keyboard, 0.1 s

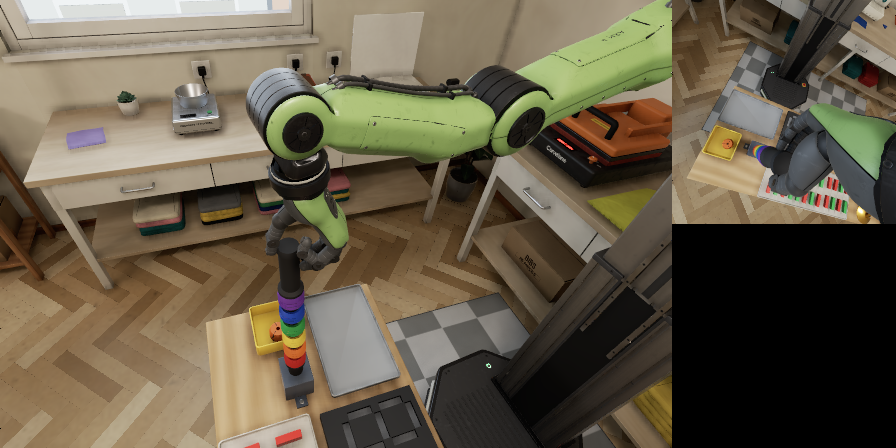R -44 393 346, -50 87 -2, 86 49 10, 35, tips 15 21 124, 24 70 125, 6 72 125, -10 41 65. Base. Camera 815, 3 69 72, 100 -5 0

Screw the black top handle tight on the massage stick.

> d1 e5 j1 x15
